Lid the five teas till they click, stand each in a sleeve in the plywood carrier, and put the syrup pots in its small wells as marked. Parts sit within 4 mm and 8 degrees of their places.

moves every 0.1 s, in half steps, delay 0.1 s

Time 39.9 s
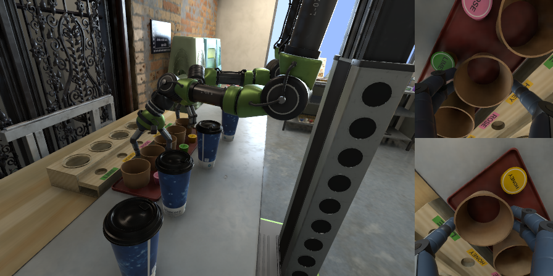C526 R479594489500600500570500429079t500451645i512547647m488547647e577527479 L458594413500600500403500475079t500548646i512452647m488452647e550527375

R487436505 L486436504
R470418512 L469418508
R434424524 L434424517
R403448534 L401448524
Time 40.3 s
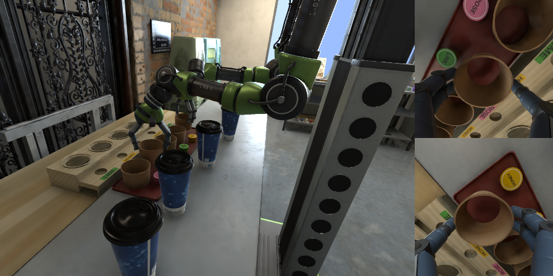C526 R477586489500600500570500429079t500451645i512547647m488547647e576527479 L456586414500600500403500475079t500548646i512452647m488452647e549527375

R379472542 L376472530
R370488547 L364486533
R366494548 L360492534
R368494547 L364494533
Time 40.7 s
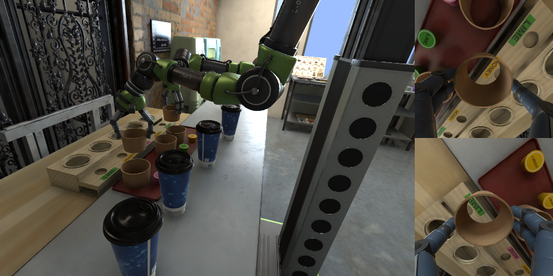C526 R460580495500600500570500429079t500451645i512547647m488547647e559525480 L439580418500600500403500475079t500548646i512452647m488452647e533524383

R371496544 L368496532
R379498542 L376498530
R401500532 L399500524
R429500523 L428502519
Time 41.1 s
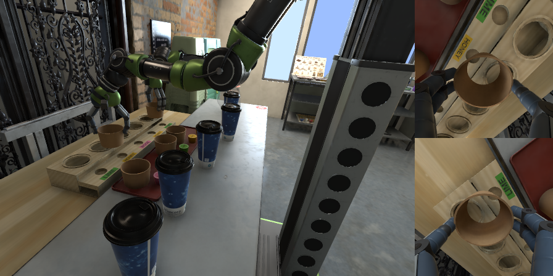C526 R439580502501600500570499429079t500451645i512547647m488547647e537516483 L417580424501600500403501475079t500548646i512452647m488452647e512515392

R462500512 L461500510
R485498504
hold
L502498499
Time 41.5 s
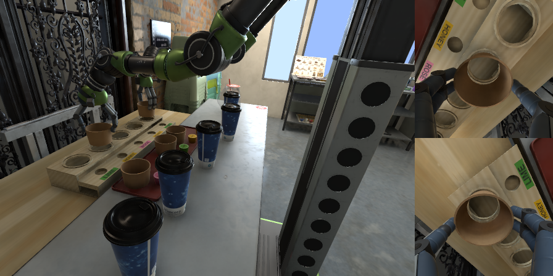C526 R429580505501600500570500429079t500451645i512547647m488547647e527510484 L408580426500600500403500475079t500548646i512452647m488452647e503509395

hold
hold
hold
R502506499 L502506499
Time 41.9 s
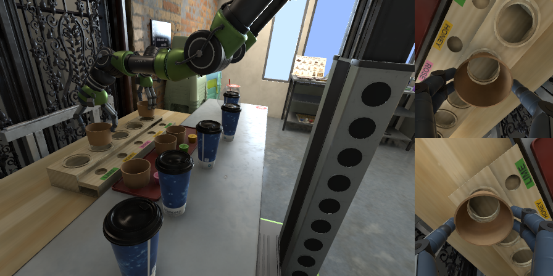C526 R429580505500600500570500429079t500451645i512547647m488547647e527509484 L408580426500600500403500475079t500548646i512452647m488452647e503509395

R502514499 L501512498
R504520499 L501520498
R502522499 L499522498
R502520499 L501522498
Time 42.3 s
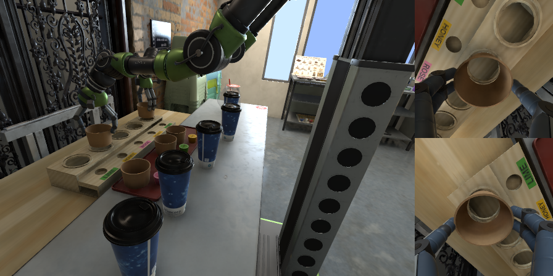C526 R429582505500600500570500429079t500451645i512547647m488547647e526509484 L407582426500600500403500475079t500548646i512452647m488452647e502508396

R502518499t500509500i500493500m500493500 L502518499t500491500i500508500m500507500
R502512499t500503500i500497500m500498500 Lt500497500i500503500m500502500
Rt500499500i500501500m500501500 Lt500501500i500499500m500499500
Rt500498500i500502500m500502500 Lt500502500i500498500m500498500
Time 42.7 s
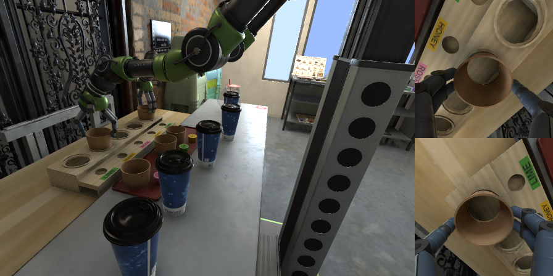C526 R429586505500600500570500429080t500451645i512548647m488547647e526508484 L407585426500600500403500475080t500549646i512451647m488452647e501507396

Rt500497500i500503500m500503500 Lt500503500i500497500m500497500
Rt500496500i500504500m500504500 L502500499t500504500i500496500m500496500
Rt500493500i500507500m500508500 Lt500508500i500493500m500493500
Rt500495500 Lt500506500i500495500
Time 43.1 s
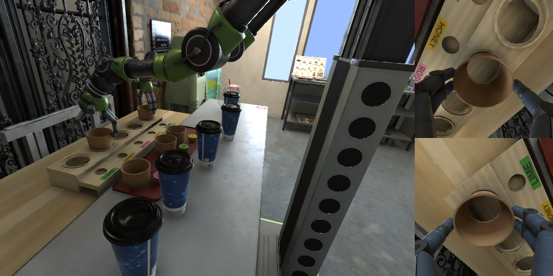C526 R429586505500600500570500429087t500447645i512551647m488550647e525508484 L407586426500600500403500475086t500552646i512448647m488449647e501507396

hold
hold
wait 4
R504496499 L504496499
hold
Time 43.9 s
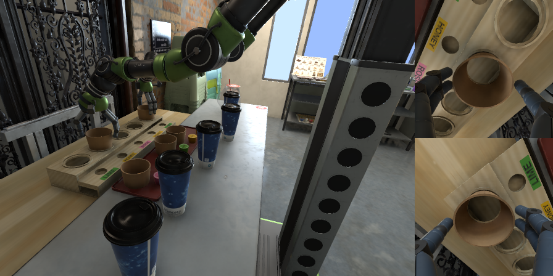C526 R429586505500600500570500429097t500442645i512556647m488557647e525508484 L407586426500600500403500475097t500558646i512444647m488443647e501507396

hold
hold
hold
R502482499 L502482499
R505464497 L505466497
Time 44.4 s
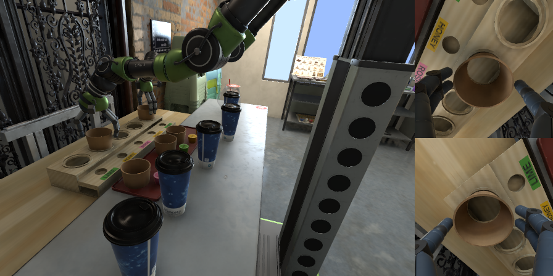C526 R429586505500600500570500429097t500442645i512556647m488557647e526508484 L407586426500600500403500475097t500558646i512444647m488443647e501507396

R524448479 L522450482
R549446456500498500500 L546446461
R576462428500496500500 L576460437
R596482409500494500500 L599480418
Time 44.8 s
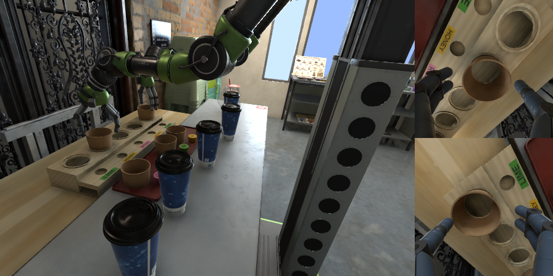C526 R433579502500600500570500429097t500442645i512556647m488557647e530512483 L411579423500600500403500475097t500558646i512444647m488443647e506511393

R608500397500492500500 L612500407
R613508394 L615508404
R613510394499494498500 L615512404
R611510395499494498500 L616512406
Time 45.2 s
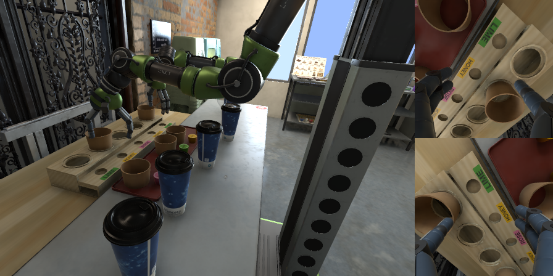C526 R450578486499600500573501432097t500442645i512556647m488557647e547521478 L428578409499600501403500475097t500558646i512444647m488443647e524522384

R609512395499492498500 L614510406
R604510400 L607510412
R586508420499494498500 L588508427
R563506440 L565506448
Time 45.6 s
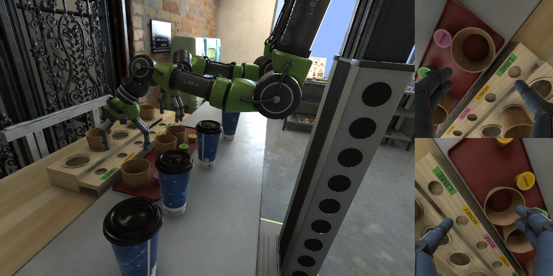C526 R466580469499600501575501434097t500442645i512556647m488557647e563526475 L445580394499600501403500475097t500558646i512444647m488443647e544527375

R536504466 L538502470
hold
hold
hold
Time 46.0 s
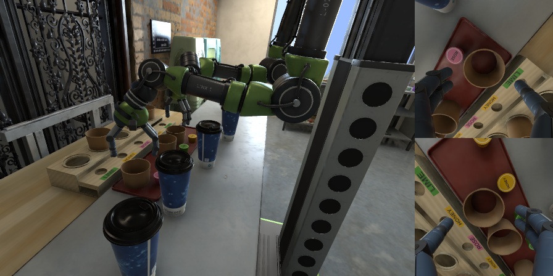C526 R472580463500600501576500435097t500442645i512556647m488557647e569527475 L451580389500600500403500475097t500558646i512444647m488443647e552528373

hold
R502514499 L502514499
R500530500 L501530498
R499548502 L501550498
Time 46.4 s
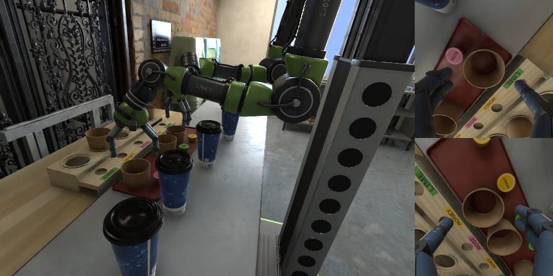C526 R473581463500600500576500435097t500442645i512556647m488557647e569527475 L451581389500600500403500475097t500558646i512444647m488443647e553528372

R499558502499500502500 L501558498
R500558500 L502558499
R502550499 L502550499
R502532499 L502532499
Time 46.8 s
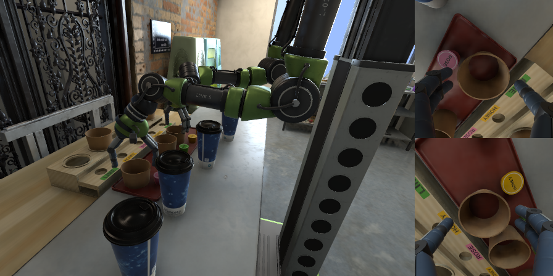C526 R472590463500600500576500435097t500442645i512556647m488557647e569527475 L451590388500600500403500475097t500558646i512444647m488443647e552528373

L502516499
hold
Rt500505500i500496500m500496500 Lt500496500i500504500m500503500
R502500501t500512500i500488500m500489500 Lt500488500i500511500m500511500
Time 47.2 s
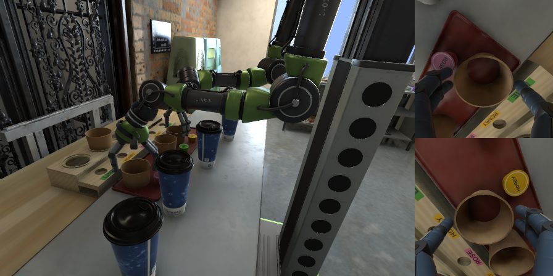C526 R472593463499600500576500435097t500442645i512556647m488557647e568526475 L451594388500600500403500475097t500558646i512444647m488443647e552528373

Rt500512500m500489500 Li500511500
Rt500502500i500499500m500499500 L502498501500502500500t500499500i500501500m500500499
Rt500505500i500497500m500498500 Lt500497500i500502500m500501500
Rt500510500i500493500m500494500 Lt500492500i500506500m500505500
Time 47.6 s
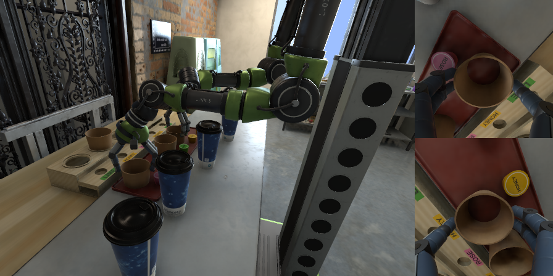C526 R472594464499600500576500435083t500450645i512550647m488550647e569527475 L451594388500600500403500475084t500551646i512450647m488450647e552528373

Rt500511500i500491500m500492500 Lt500489500i500509500m500508500
Rt500512500i500489500m500490500
Ri500488500m500489500 Lt500488500i500511500m500510500
Lt500488499i500511500
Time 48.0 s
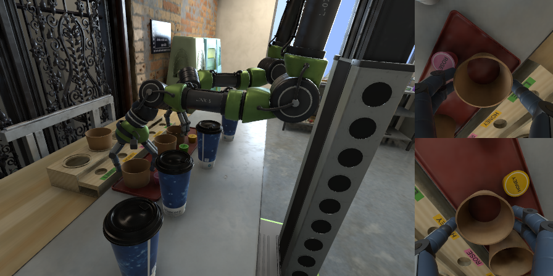C526 R472594464499600500576500435079t500452645i512549647m488549647e569527475 L451594388500600500403500475079t500548646i512451647m488451647e552528373

Rm500490500 Li500511500
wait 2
R502484499 L502484499
R500466500 L500466500
R486436504 L486436504
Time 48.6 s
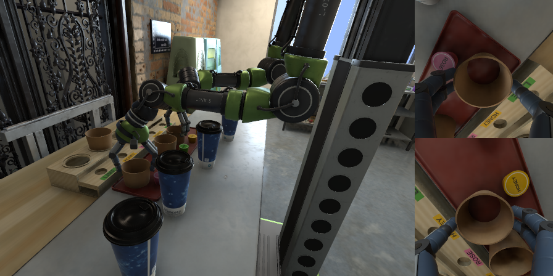C526 R472593464500600500576500435079t500452645i512548647m488548647e569527475 L451593388500600500403500475079t500547645i512451647m488451647e552528373

R470418510 L469418506
R433424522 L431424514
R403448532 L400448520
R378472540 L375472527
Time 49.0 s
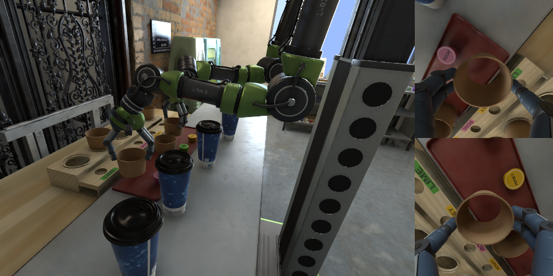C526 R468583465499600500576500435079t500452645i512548647m488548647e566526475 L447583389500600500403500475079t500547645i512451647m488451647e548527373

R367486543 L363486530
R365492544 L361492530
R367494543 L363494530
R370498542 L367496531
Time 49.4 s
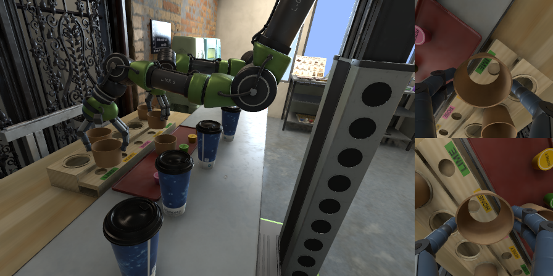C526 R447580471500600500576500435079t500452645i512548647m488548647e547520473 L426580393501600500403501475079t500547645i512451647m488451647e527524378

R378500538 L376498530
R400500530 L399500526
R429500523 L428500519
R462498512 L462498512
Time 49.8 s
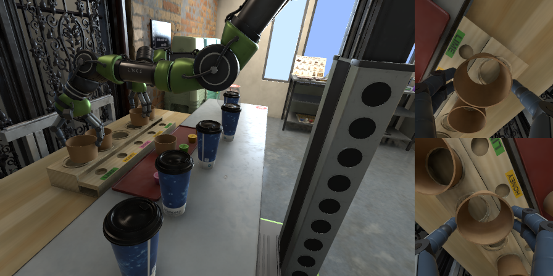C526 R427580477500600500576500435079t500452645i512548647m488548647e526509474 L406580398501600500403501475079t500547645i512451647m488451647e506514383

R485498506 L485496506
hold
hold
hold
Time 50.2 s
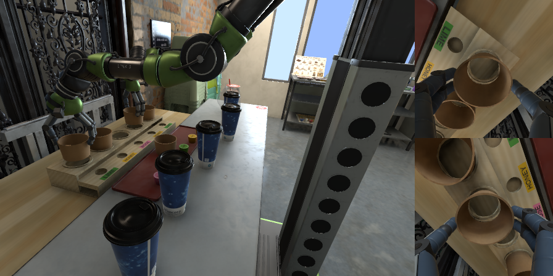C526 R422580479500600500576500435079t500452645i512548647m488548647e520504474 L401580399500600500403500475079t500547645i512451647m488451647e501510384

hold
hold
R502506501 L500506500
R502512501 L500514500
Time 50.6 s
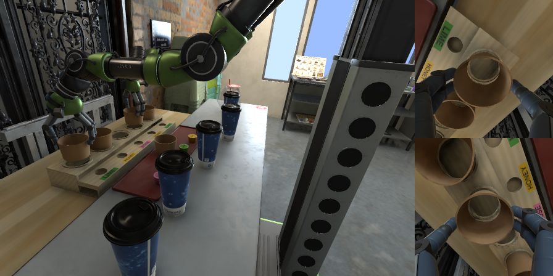C526 R422580479500600500576500435079t500452645i512548647m488548647e520504474 L400580399500600500403500475079t500547645i512451647m488451647e501510384

R502518501 L500520500
R502520501 L500522500
R502520501 L502522499
R502518501t500509500i500492500m500493500 L502520499t500492500i500508500m500507500
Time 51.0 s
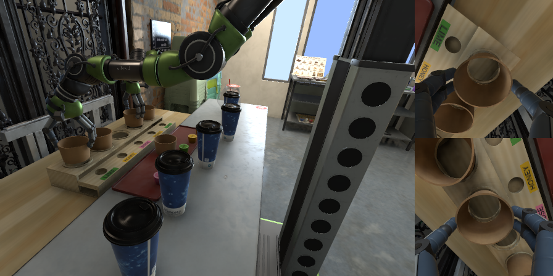C526 R422583479500600500576500435079t500452645i512548647m488548647e519503474 L400583399500600500403500475079t500547645i512451647m488451647e500509385

Rt500503500i500497500m500498500 Lt500497500i500503500m500502500
Rt500499500i500501500m500501500 Lt500501500i500499500m500499500
Rt500498500i500502500m500502500 Lt500502500i500498500m500498500
R504500501t500497500i500503500m500503500 Lt500503500i500497500m500497500
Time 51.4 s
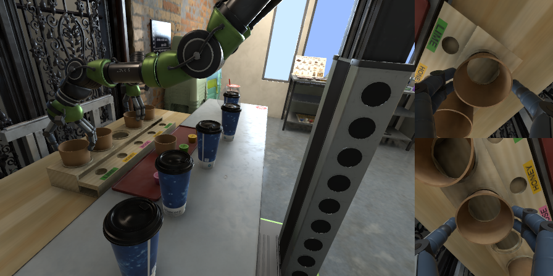C526 R422585479500600500576500435082t500450645i512550647m488550647e518502474 L400585399500600500403500475082t500549645i512450647m488450646e499509385

Rt500496500i500504500m500504500 Lt500504500i500496500m500496500
Rt500492500i500507500m500507500 Lt500509500i500493500m500493500
Ri500505500m500505500 Lt500507500i500495500m500495500
Rt500496500
